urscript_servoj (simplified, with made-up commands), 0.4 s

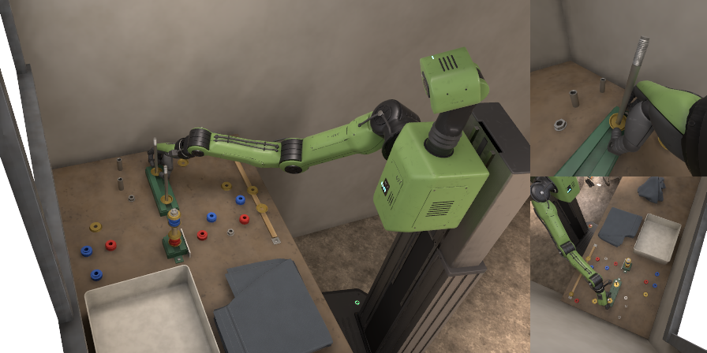R joints 35 23 62 -60 63, 679 -417 834, 35 18 -92, 47 -88 1, 22, tips 16 21 107, 17 71 108, 6 45 65, -10 41 58. Torso joints 687. Base. Camera 694 774 2109, -21 -65 -73, -98 18 11
servoj([0.6080, 0.4033, 1.0899, -1.0479, 1.0989])
rq_move(197)
set_thumb([0.016, 0.021, 0.107])
set_index([0.017, 0.071, 0.108])
set_middle([0.006, 0.045, 0.065])
set_ring([-0.010, 0.041, 0.058])
set_torso([0.687])
set_base([0.000, 0.000, 0.0000])

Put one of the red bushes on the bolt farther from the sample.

servoj([0.6201, 0.4132, 1.1490, -1.1232, 1.1045])
rq_move(176)
set_thumb([0.015, 0.016, 0.107])
set_index([0.016, 0.078, 0.107])
set_middle([0.006, 0.044, 0.072])
set_ring([-0.010, 0.040, 0.065])
set_base([0.000, 0.000, -0.0003])
